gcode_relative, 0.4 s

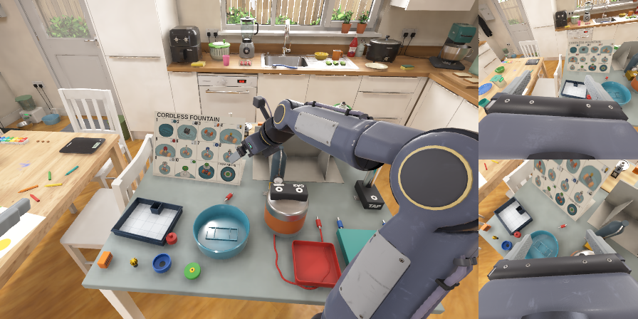R 532 -328 335, 63 13 -77, 21 -98 1, 110. L 438 200 479, 90 -34 -27, -41 -89 -22, 110. Base. Head -28 38. Camera 47 -41 745, 70 -37 -62, -47 -88 0

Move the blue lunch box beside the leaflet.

T1 G91 G1 X0.3 Y-0.2 Z-0.2
T2 G91 G1 X84.7 Y-20.2 Z-3.5 A5.0 B-5.0 C5.8 S110.0
